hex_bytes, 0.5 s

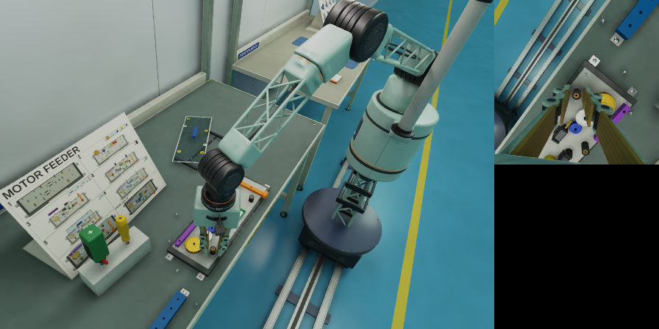R 5 853 520, 0 100 0, -100 0 -1, 28. Base. Camera 1705, 9 68 73, 99 -13 0

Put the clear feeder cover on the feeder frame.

7FE8027CC800800800DBA800800800
